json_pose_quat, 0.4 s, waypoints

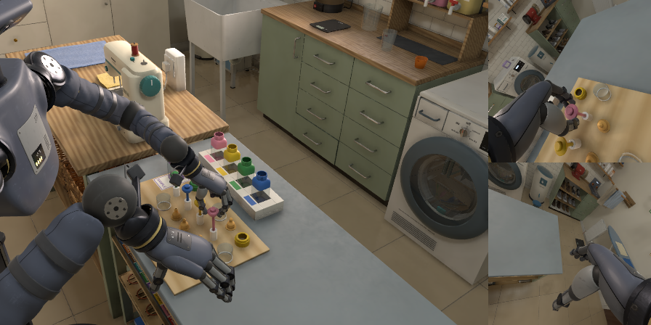R 474 -385 378, 0 0 -100, 100 0 0, 96, tips 15 -12 123, 21 106 124, 4 106 125, -13 107 122, -28 104 102. L 515 104 116, 0 0 -100, -100 9 0, 27, tips 15 -25 124, 24 -66 125, 6 -68 125, -10 -40 63, -21 -39 57. Base. Camera 507 -902 987, 7 82 -57, 100 -6 4
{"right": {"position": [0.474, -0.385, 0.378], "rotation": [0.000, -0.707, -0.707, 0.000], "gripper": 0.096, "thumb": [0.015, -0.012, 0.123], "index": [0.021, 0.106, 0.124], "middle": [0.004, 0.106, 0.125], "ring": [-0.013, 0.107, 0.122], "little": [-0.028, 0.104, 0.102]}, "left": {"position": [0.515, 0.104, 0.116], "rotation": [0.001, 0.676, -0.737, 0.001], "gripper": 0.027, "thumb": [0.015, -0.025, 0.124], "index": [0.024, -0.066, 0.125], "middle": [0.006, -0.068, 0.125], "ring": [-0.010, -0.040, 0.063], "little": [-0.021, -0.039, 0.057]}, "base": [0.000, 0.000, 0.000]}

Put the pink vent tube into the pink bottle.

{"left": {"position": [0.519, 0.164, 0.167], "rotation": [0.001, 0.672, -0.740, 0.002], "gripper": 0.010, "thumb": [0.016, -0.037, 0.122], "index": [0.023, -0.058, 0.123], "middle": [0.006, -0.062, 0.123], "ring": [-0.010, -0.040, 0.059], "little": [-0.020, -0.040, 0.054]}, "base": [-0.001, 0.000, 0.000]}
